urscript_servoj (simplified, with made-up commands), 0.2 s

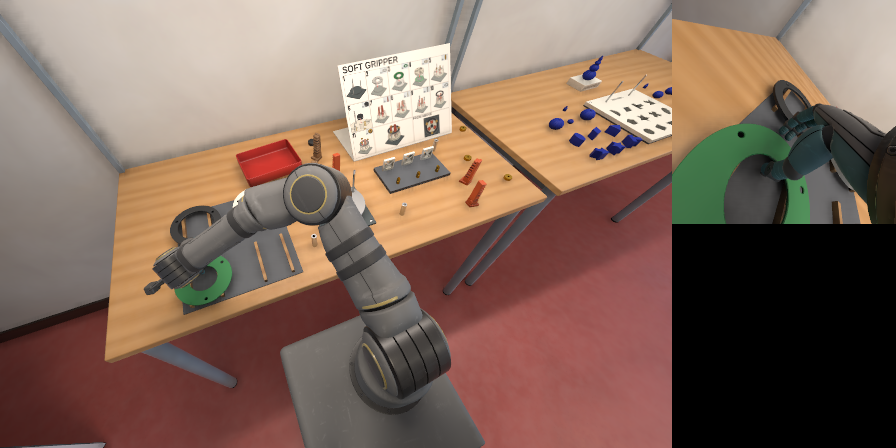R joints -4 58 57 99 -107 62 109, 472 326 17, 11 0 -99, 99 1 11, 47, tips 12 9 105, 17 69 106, 3 69 106. Torso joints 524. Base. Camera 8 132 663, 55 -23 -80, -38 -93 0
servoj([-0.0683, 1.0098, 0.9986, 1.7274, -1.8719, 1.0906, 1.9074])
rq_move(106)
set_thumb([0.012, 0.009, 0.105])
set_index([0.017, 0.069, 0.106])
set_middle([0.003, 0.069, 0.106])
set_torso([0.524])
set_base([0.000, 0.000, 0.0000])

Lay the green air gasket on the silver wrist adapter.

rq_move(141)
set_thumb([0.012, 0.015, 0.105])
set_index([0.018, 0.061, 0.106])
set_middle([0.003, 0.060, 0.106])
set_base([0.000, 0.000, -0.0004])
